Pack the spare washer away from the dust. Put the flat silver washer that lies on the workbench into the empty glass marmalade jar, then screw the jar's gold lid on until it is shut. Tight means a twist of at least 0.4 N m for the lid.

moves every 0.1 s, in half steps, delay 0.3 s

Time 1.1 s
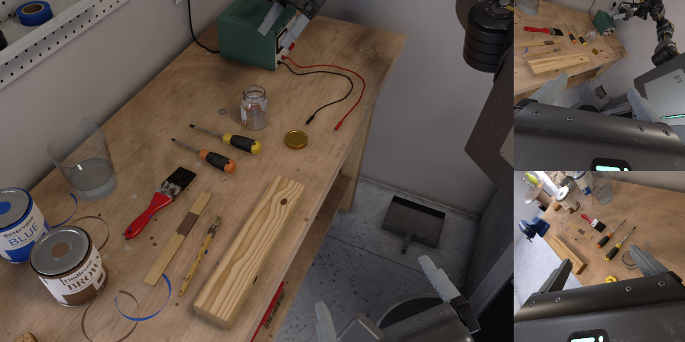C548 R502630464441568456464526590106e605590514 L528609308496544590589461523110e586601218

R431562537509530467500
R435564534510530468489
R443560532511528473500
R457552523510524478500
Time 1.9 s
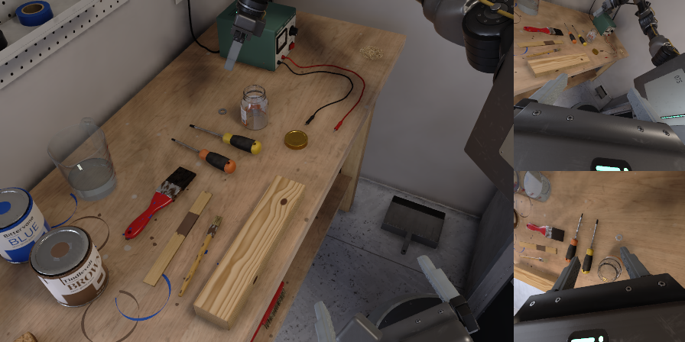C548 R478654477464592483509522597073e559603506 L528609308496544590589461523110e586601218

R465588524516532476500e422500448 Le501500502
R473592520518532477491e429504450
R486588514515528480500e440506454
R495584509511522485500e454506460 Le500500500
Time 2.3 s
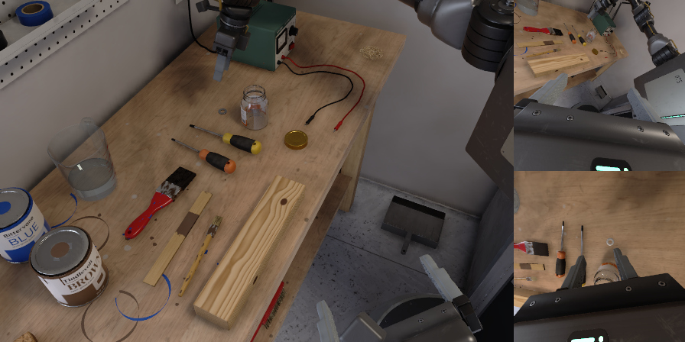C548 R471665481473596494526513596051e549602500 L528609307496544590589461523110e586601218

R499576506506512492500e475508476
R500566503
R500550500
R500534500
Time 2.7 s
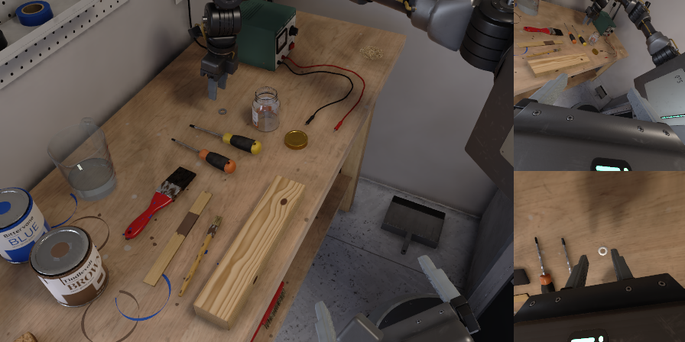C548 R469681484486599506543501590042e537603491 L528609307496544590589461523110e586601218

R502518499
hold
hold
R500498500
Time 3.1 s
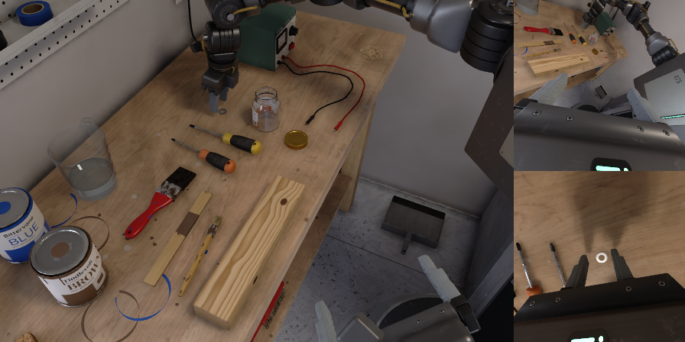C548 R468691484486599506543500590042e535606489 L528609308496544590589461523110e586601218

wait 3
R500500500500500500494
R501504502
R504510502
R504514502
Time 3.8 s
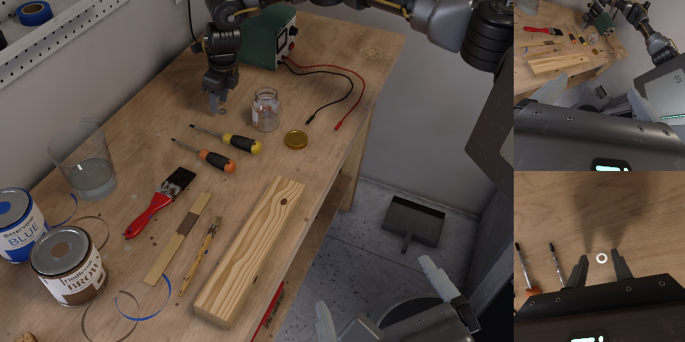C548 R468691484486599506543500590042e535606490 L528609308496544590589461523110e586601218

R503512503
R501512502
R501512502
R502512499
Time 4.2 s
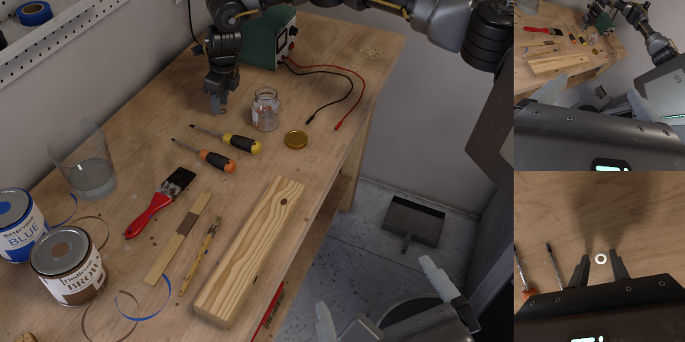C548 R469693484486599506543500590036e536607490 L528609307496544590589461523110e586601218

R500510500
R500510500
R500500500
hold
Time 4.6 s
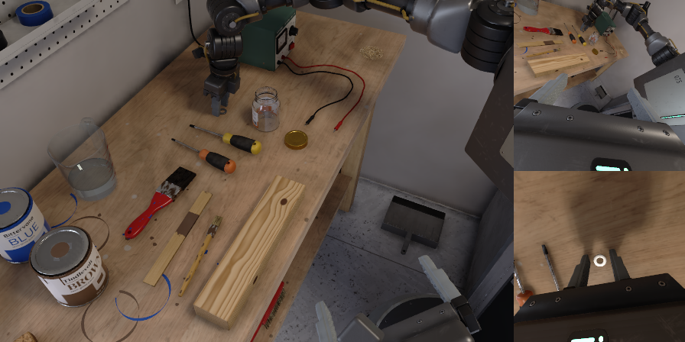C548 R469695484486599506543500590036e535608490 L528609307496544590589461523110e586601218

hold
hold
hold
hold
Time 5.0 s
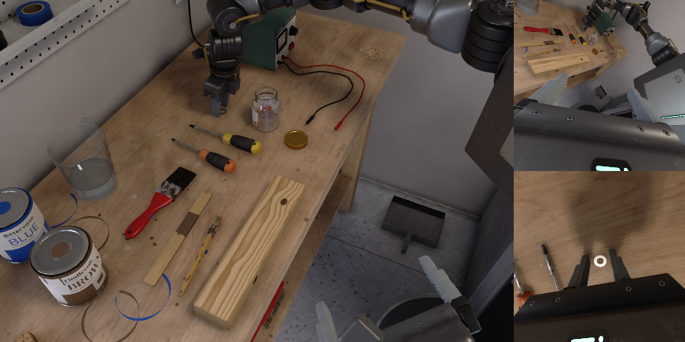C548 R469695484486599506543500590036e535608489 L528609307496544590589461523110e586601218

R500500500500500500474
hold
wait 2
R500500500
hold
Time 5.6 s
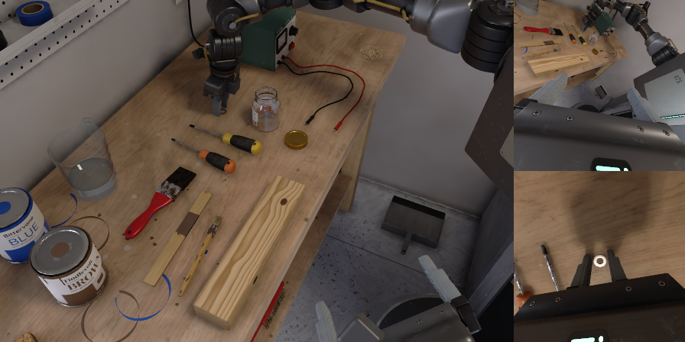C548 R469695484486599506543500590023e535608490 L528609307496544590589461523110e586601218

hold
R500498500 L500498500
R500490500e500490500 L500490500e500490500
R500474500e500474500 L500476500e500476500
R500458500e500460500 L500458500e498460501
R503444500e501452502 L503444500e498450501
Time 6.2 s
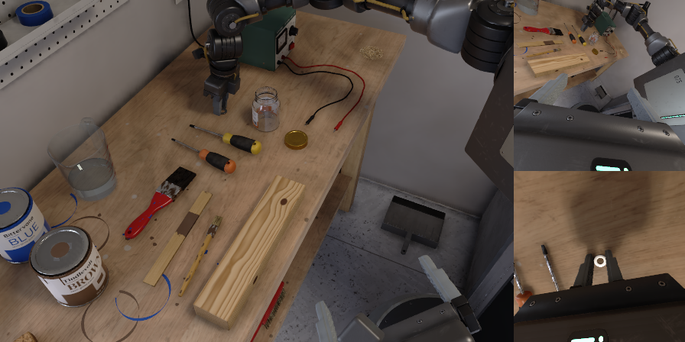C548 R469695484486599506543500590022e535608489 L528609307496544590589461523110e586601218

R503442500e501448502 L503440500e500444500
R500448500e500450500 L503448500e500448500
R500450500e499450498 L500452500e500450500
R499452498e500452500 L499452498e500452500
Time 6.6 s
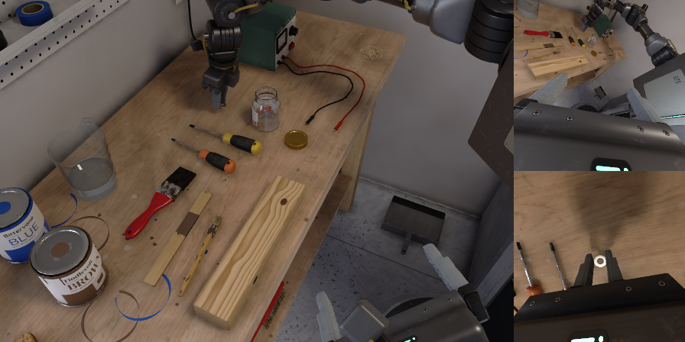C548 R469688484486599506543500590022e535601490 L528602307496544590589461523110e586594218

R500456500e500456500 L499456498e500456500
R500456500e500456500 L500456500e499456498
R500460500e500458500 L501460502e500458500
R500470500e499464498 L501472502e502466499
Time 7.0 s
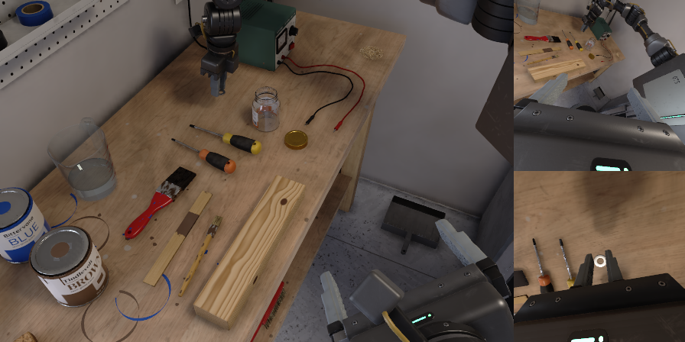C548 R469678484486599506543500590022e536591490 L528592307496544590589461523110e586584218

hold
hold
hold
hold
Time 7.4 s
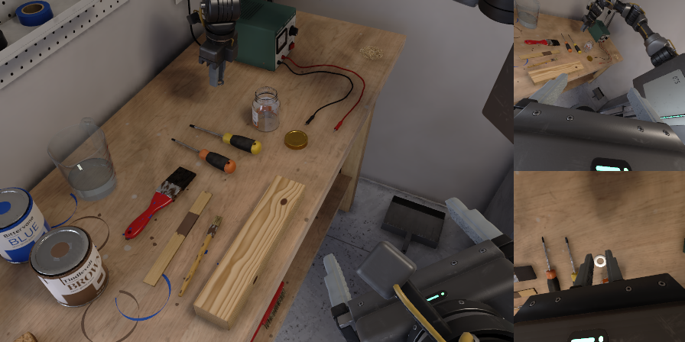C548 R469670484486599506543500590022e535584490 L528584308496544590589461523110e586576218

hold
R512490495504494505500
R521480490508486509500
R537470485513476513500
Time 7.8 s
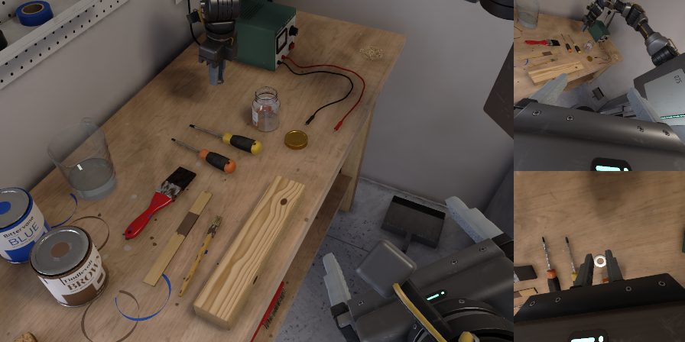C548 R469670484486599506543500590022e535583490 L528584308496544590589461523110e586576218

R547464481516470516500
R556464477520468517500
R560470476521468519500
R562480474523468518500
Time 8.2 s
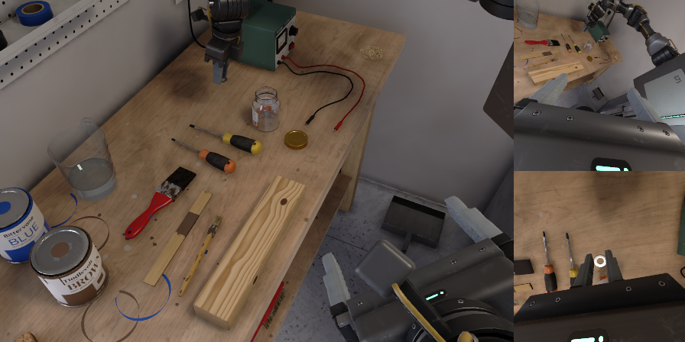C548 R472667483481598510536498593022e541581494 L528584308496544590589461523110e586576218

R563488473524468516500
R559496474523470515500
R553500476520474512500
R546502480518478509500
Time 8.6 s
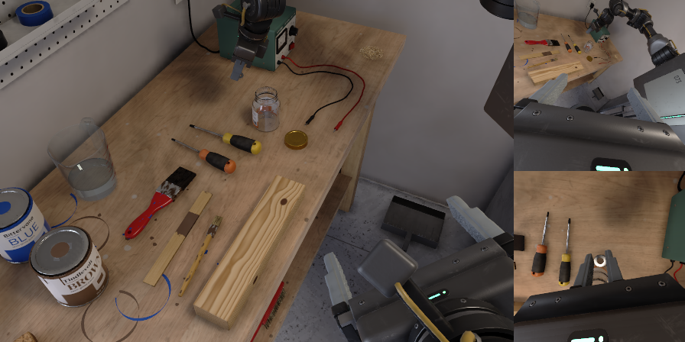C548 R483661479466592517516488598022e553580502 L528584308496544590589461523110e586576218

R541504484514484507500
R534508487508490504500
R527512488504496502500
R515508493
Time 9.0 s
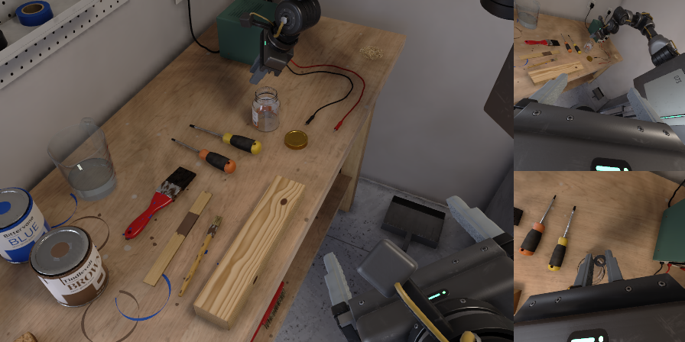C548 R494661474455586523500474597022e558580505 L528584308496544590589461523110e586576218

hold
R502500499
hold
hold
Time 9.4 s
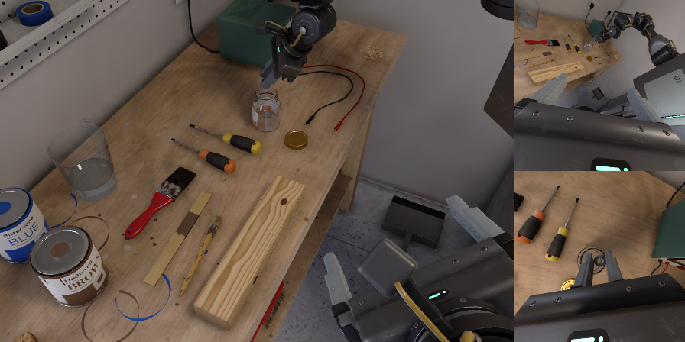C548 R499663472452584525497470595022e559581506 L528584308496544590589461523110e586576218

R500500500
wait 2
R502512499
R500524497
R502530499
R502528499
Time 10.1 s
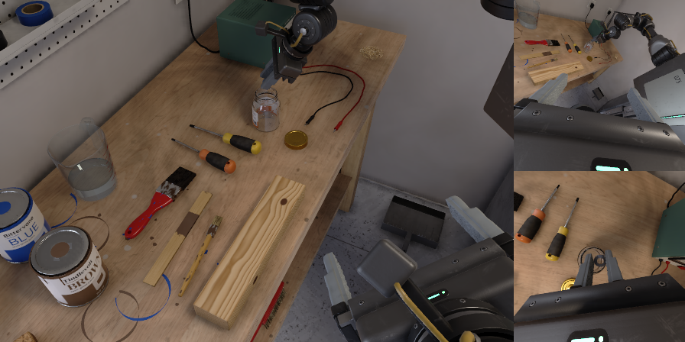C548 R499663472452584524497470595022e559581506 L528584308496544590589461523110e586576218

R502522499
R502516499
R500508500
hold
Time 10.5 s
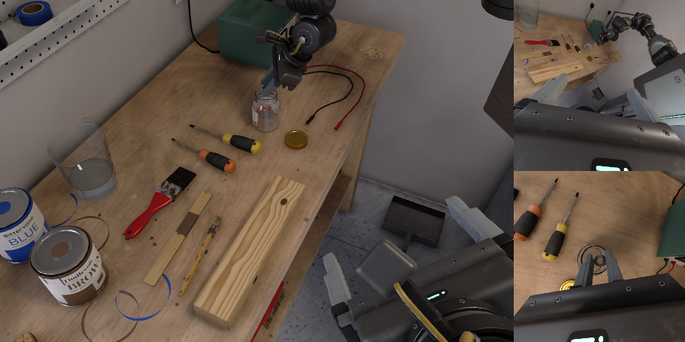C548 R500668471452584525497470595022e558582505 L528584308496544590589461523110e586576218

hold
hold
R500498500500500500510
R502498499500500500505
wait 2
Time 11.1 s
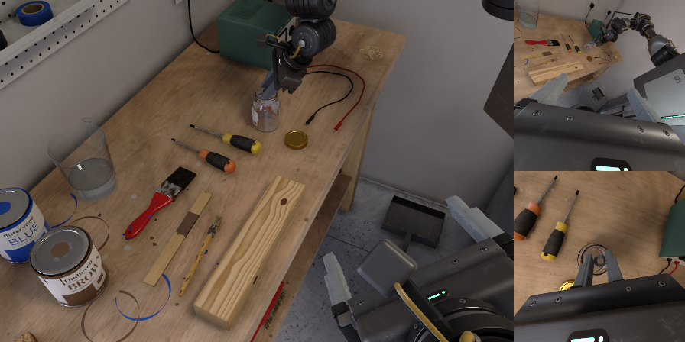C548 R500670471452584525497470595022e558583505 L528584308496544590589461523110e586576218

hold
hold
R500490500
R500472500500498497500
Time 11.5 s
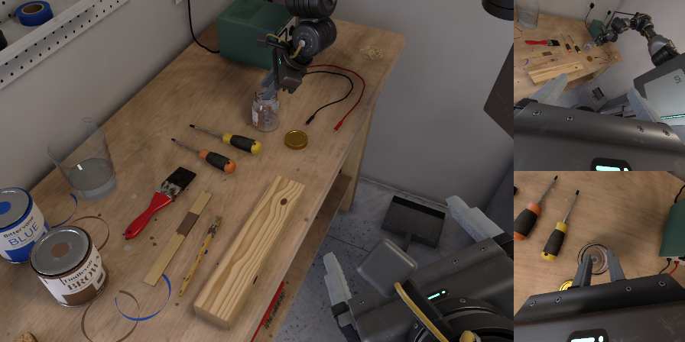C548 R500670471452584525497470595027e558583505 L528584308496544590589461523110e586576218

R503458497504488492500
R509456492510472484500
R517464486515460477505
R522470479515456474500
R525478471515454474512
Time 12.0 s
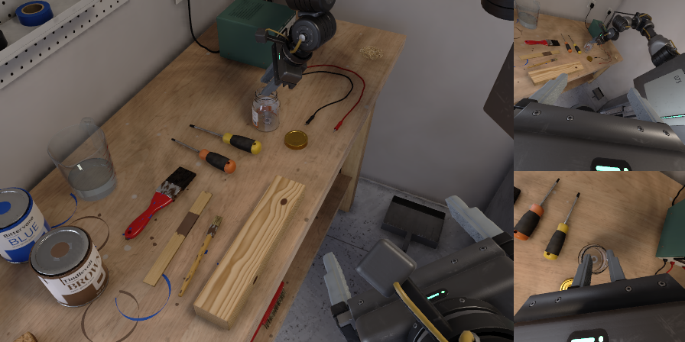C548 R500665471453585524493470595027e558582505 L528584308496544590589461523110e586576218

R528486468512454474500
R533494467511452475507
R534498466511452475500e481492493
R534502466509452477508e478492490
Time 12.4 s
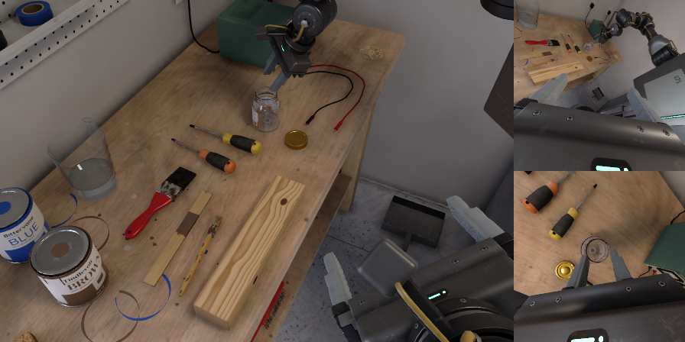C548 R504659467460590520463465586040e557580505 L528584308496544590589461523110e586576218

R531506466508452478500e478492487
R531516469508450478508
R530522470505450478500
R526530475503450479508
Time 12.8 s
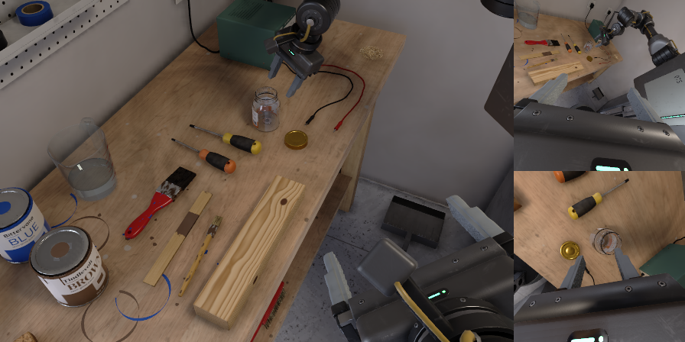C548 R510658461469594515433467567055e554579503 L528584308496544590589461523110e586575218

R522534479502450480500
R517540486502450480507
R512542490500450482500
R508544494499450483506
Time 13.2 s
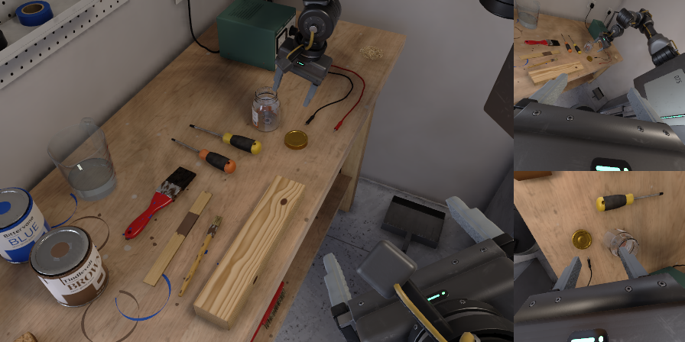C548 R515662455479597510411477539071e551579501 L528584307496544590589461523110e586576218

R505544496497450481500
R504542499497450484500
R504538499496454485500
R504534499495462488500
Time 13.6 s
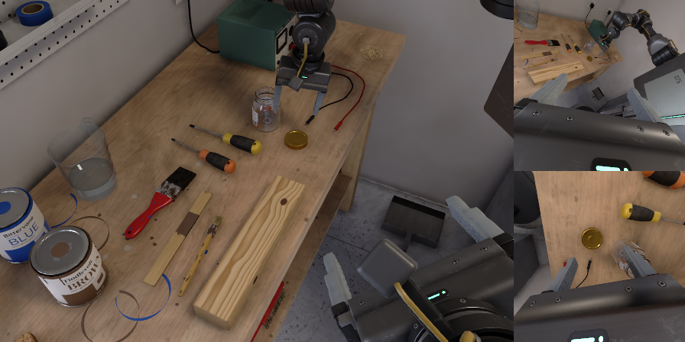C548 R518670453489599505401488507084e549582500 L528584308496544590589461523110e586576218

R503532497495470491500
R502530499498480494500
R502530499
R500524500500496500500
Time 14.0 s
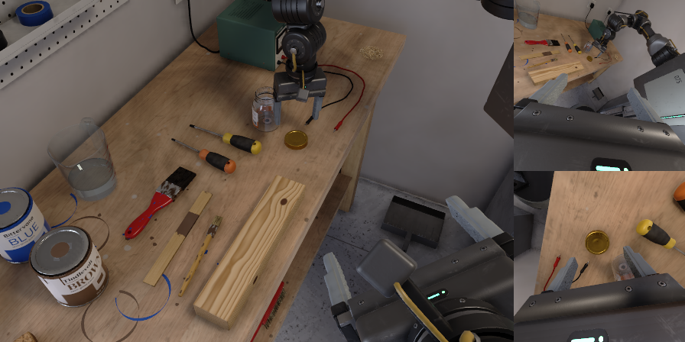C548 R519678453498600501403498477084e548584499 L528584308496544590589461523110e586576218

hold
hold
hold
hold
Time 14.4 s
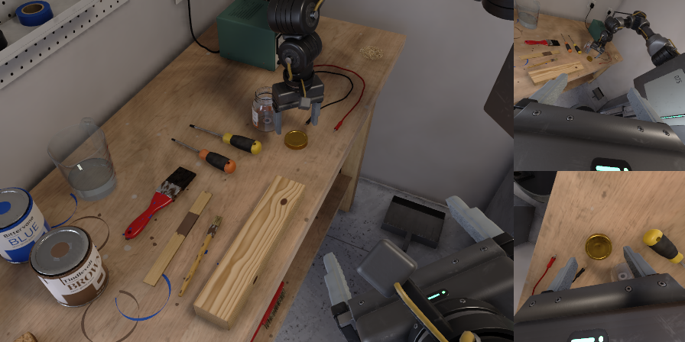C548 R519684452500600500405500468084e546586498 L528584308496544590589461523110e586576218

hold
R502512499500500500497
R503524497500500500496
R504536499e489510491
R503538500e489510491
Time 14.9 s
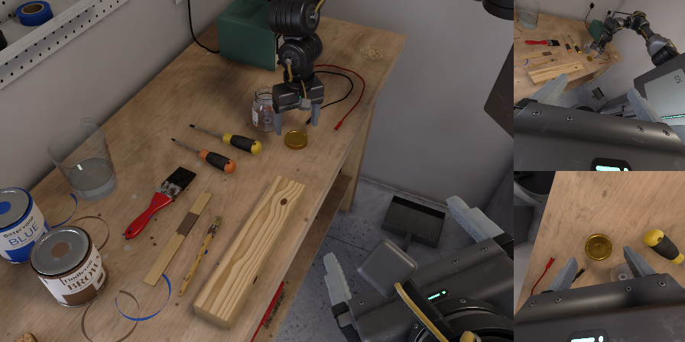C548 R519684453500600500405500468084e547586498 L528584308496544590589461523110e586576218

R500534500e491508492
R500528500
R500520500
R502514499500500500497
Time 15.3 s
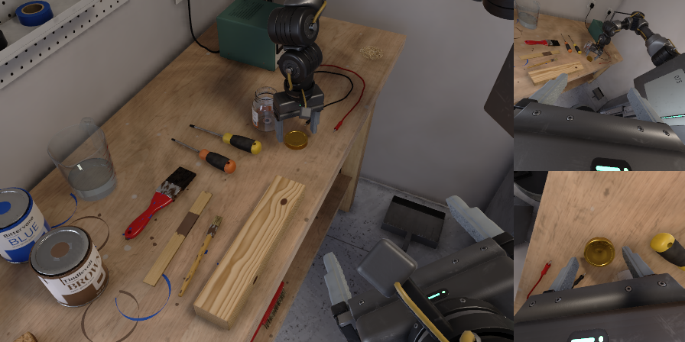C548 R519692452500600500405500468080e544588496 L528584308496544590589461523110e586576218

R500508500500500500497
hold
hold
hold
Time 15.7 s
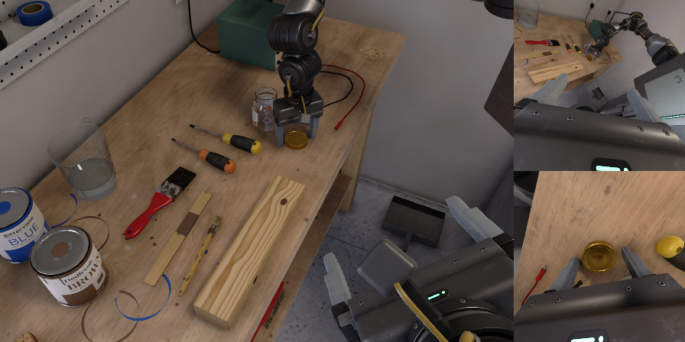C548 R519695452500600500405500468077e544589496 L528584308496544590589461523110e586576218

hold
R502498499500500500460
R500498500500500500460
R500500500500500500460
R500500500500500500490
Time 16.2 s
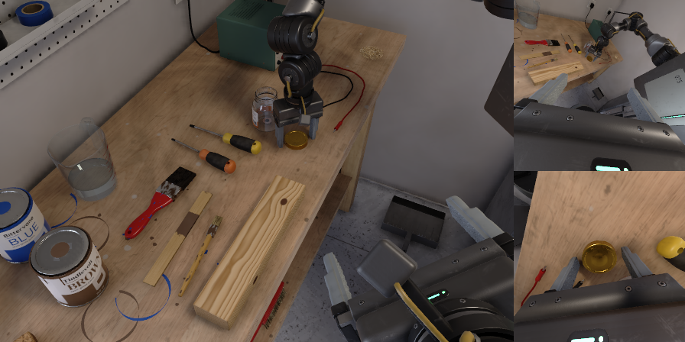C548 R519695452500600500405500468063e544589496 L528584308496544590589461523110e586576218

R502490499500502500490
R500472500500502500490
R500446500500504500500
R500422500500506500500
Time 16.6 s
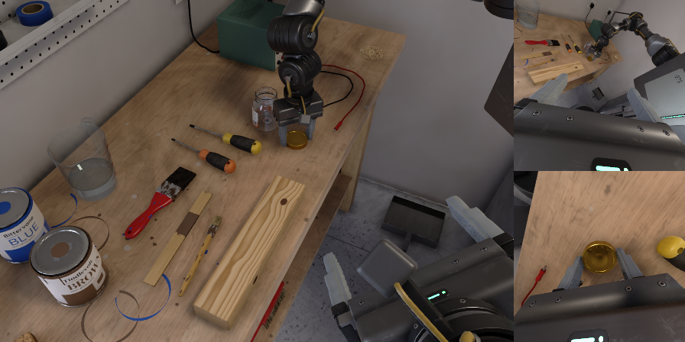C548 R519695452500600500405500468060e544589496 L528584308496544590589461523110e586575218

R501402502500510500500
R500388503500510500500
R487388513500512500500
R469398531500512500500
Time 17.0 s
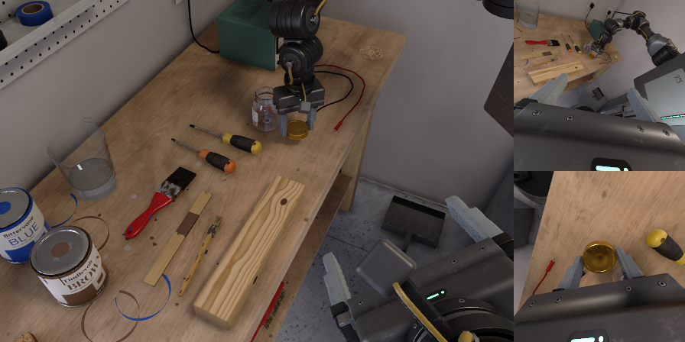C548 R519684452500600500404500471059e546586498 L528584308496544590589461523110e586576218

R451428551502512499500
R436462564502512499500
R435492565500510500500
R441506557500508500500
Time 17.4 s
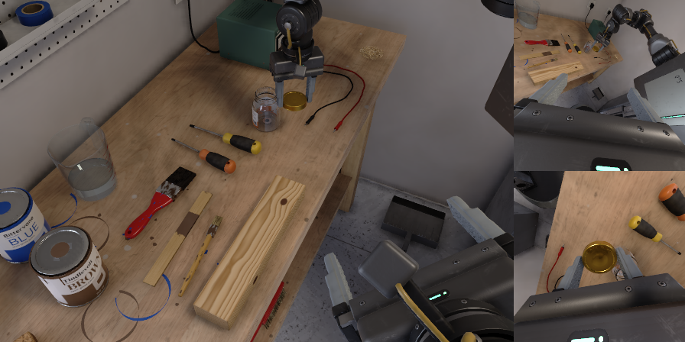C548 R516663456499600499402499478059e551580502 L528584307496544590589461523110e586576218

R455508546
R469504531501502502500
R480502520
hold
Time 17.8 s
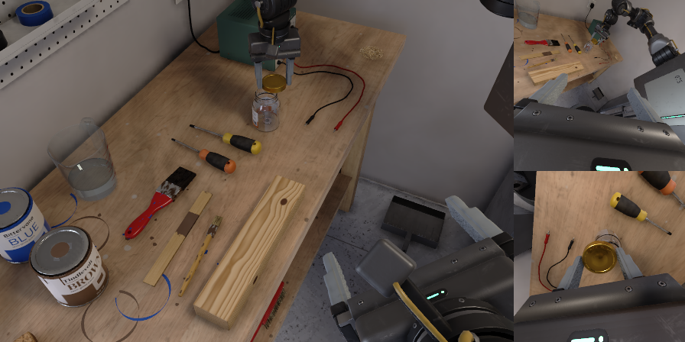C548 R504661468500600499401500485059e552578502 L528584308496544590589461523110e586576218

hold
hold
hold
hold
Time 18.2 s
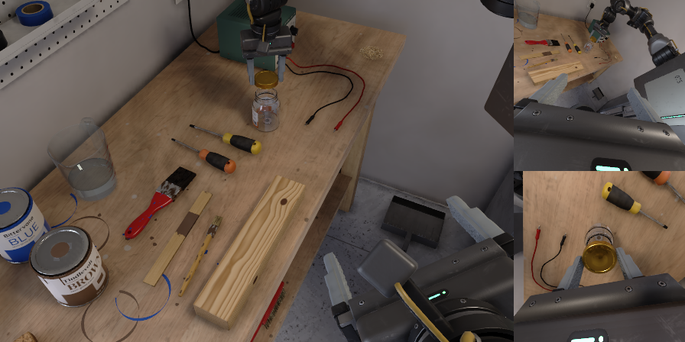C548 R501662471500600500401500485059e551579501 L528584308496544590589461523110e586576218

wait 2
R502506499
R500520494
R499532493
R499534493
R500528497
R502522499
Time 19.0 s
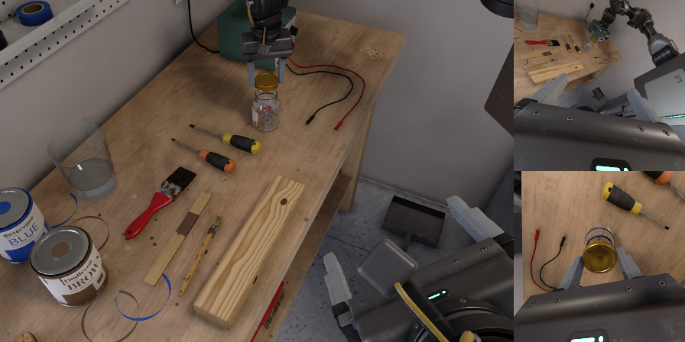C548 R501664470500600500401500485059e550579501 L528584308496544590589461523110e586576218

R500516500
R500512500
R500510500
R502508499
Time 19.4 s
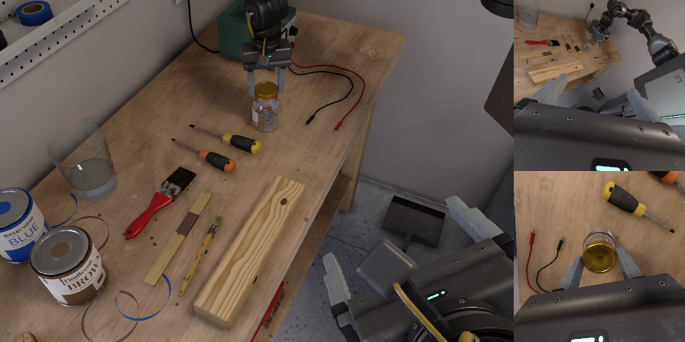C548 R501669470500600500401500485059e549581500 L528584308496544590589461523110e586576218

R502506499
R502506499
hold
hold
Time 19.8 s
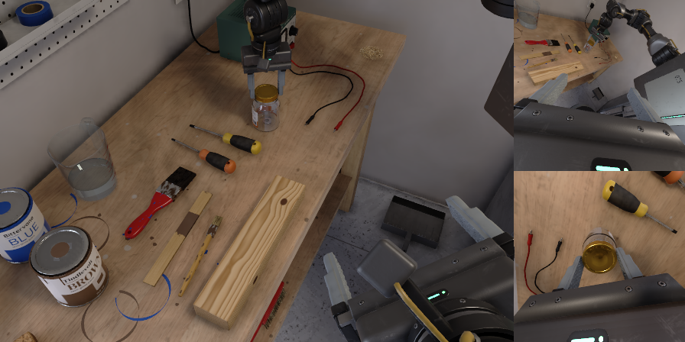C548 R501671470500600500401500485059e549581500 L528584307496544590589461523110e586575218

hold
R500508500499518498500
R500510500499546498500
R500512500500578500500
R500512500500598500500
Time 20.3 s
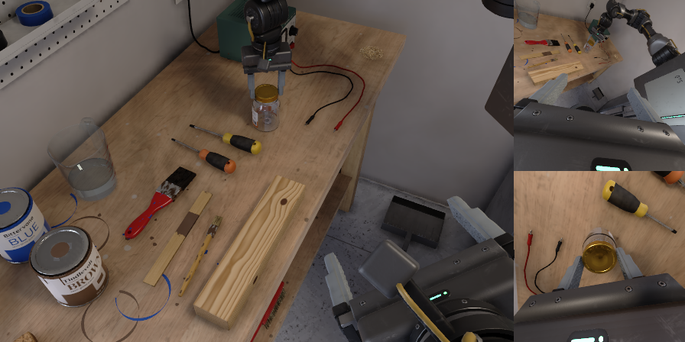C548 R501671470499600500401499485059e549581500 L528584307496544590589461523110e586576218

R500514500498608501500
R501514502497612500500
R500514500499614498500
R500512500499614498500
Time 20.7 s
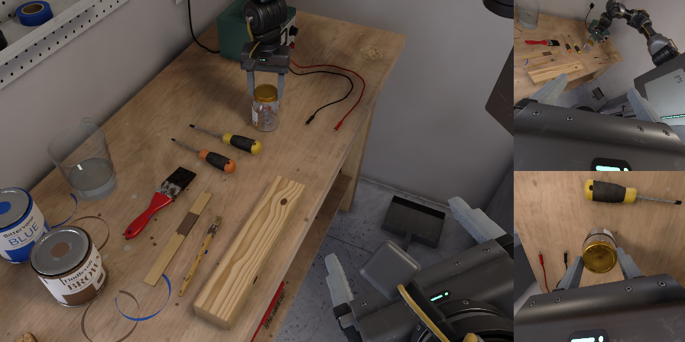C548 R501671470500600500404500527059e548582500 L528584307496544590589461523110e586576218

R500512500500612500500
R501512502500612500500
R501514502500612500500
R501512502499614498500
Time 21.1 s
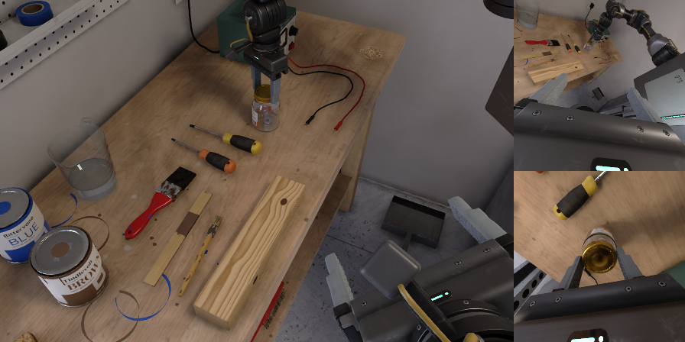C548 R500671470500600500447500584059e548583500 L528584307496544590589461523110e586576218

R501512502499614498500
R500512500499612498500
R500514500500612500500
R500514500500614500500
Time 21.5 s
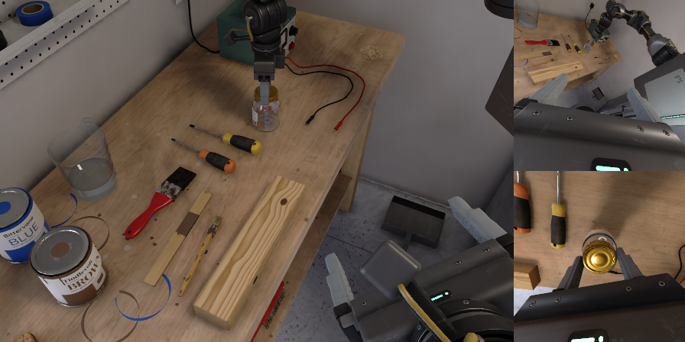C548 R500671470499600500517500599059e549583500 L528584307496544590589461523110e586576218

R500514500499614498500
R500512500499614498500
R500514500499612498500
R500514500499612498500
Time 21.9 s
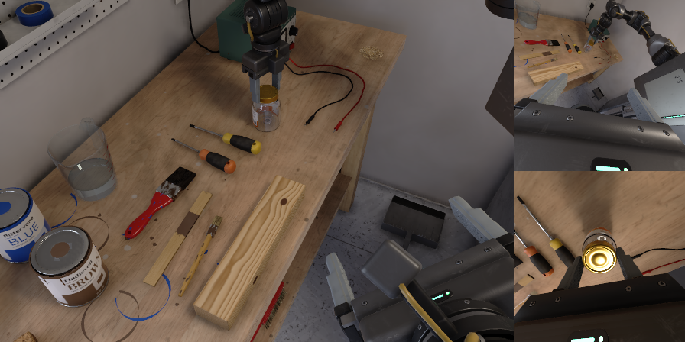C548 R501671470499600500578500562059e549584500 L528584307496544590589461523110e586576218

R500514500499612498500
R499514498499588498500
R499514498500548500500
hold
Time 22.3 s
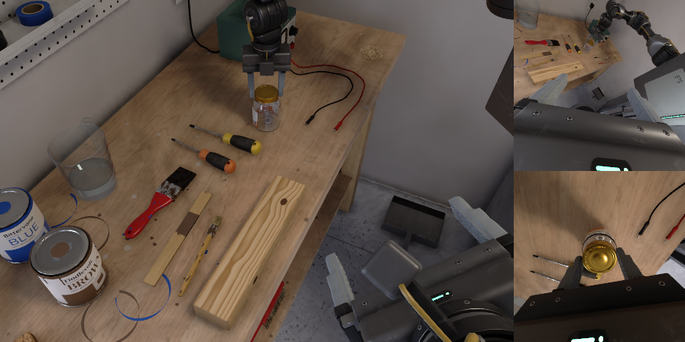C548 R501672470500600500600500494059e549585500 L528584307496544590589461523110e586576218

hold
R499510498 L495502504
R500498497 L497512518501498502500
R499480496 L498526538502496506500
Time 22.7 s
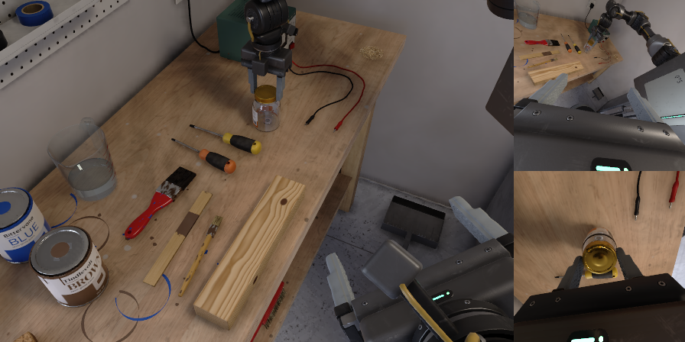C548 R501672470500600500590501456059e549585500 L528584307496544590589461523110e586576218

R500456494497494500500 L501546564505492512500
R502438490498486501500e502474506 L504556580506490516500
R506436485500478500500e498460504 L507558583507490515500
R505438481500472500500e493452498 L505554574506490513500e487540513
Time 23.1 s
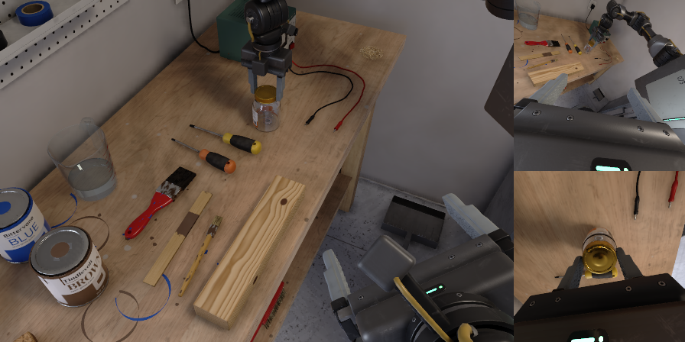C548 R501671470500600500590500456059e550585500 L528586311494544590589462524110e586578219

R505440475500468500500e493448495 L502554574506490513500e484560524
R510444463500462500500e491448492 L501560580504490515500e489546517
R514448449500458500500e484452487 L503566591506488516500e472588547
R517458436500456500500e476458481 L505566593506488516500e473588552
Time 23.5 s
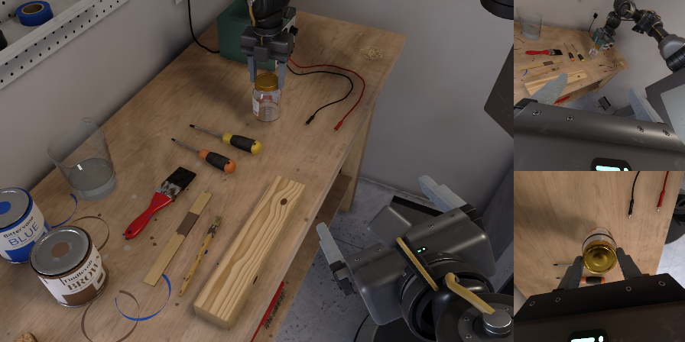C548 R501659467499600500595500468059e550579501 L528597326485539591591470528110e583589221

R518472428500456500500e470464473 L506568594507488518497
R518484422500456500500 L503566591504488517500
R520492421500456500500 L503568594504486517500
R520496424500458500500e459476464 L502566592504486517500
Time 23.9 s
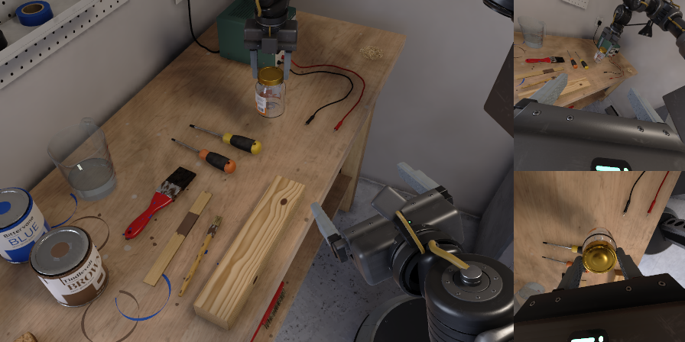C548 R504650459499600500600500493059e547570499 L529609342475534591591478534110e578603229

R521500422499458498500e456468456 L505570593504486517500
R520498421497456500500e457468455 L503568591504486517500
R520498421498456501500e456476451 L502568592503488516500
R520498424500458500500e456480451 L499568592503488516497
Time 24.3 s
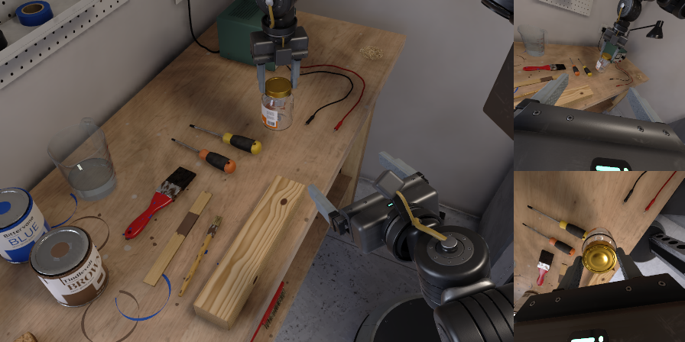C548 R507648444499600500597501522059e540565493 L529621360464528589590487541107e575621242

R519498426500462500500e455482444 L496568592503488516500
R518498431500472500500 L492570590502490512500
R517498439500484500500 L486564582501492507500
R513498450 L482558572
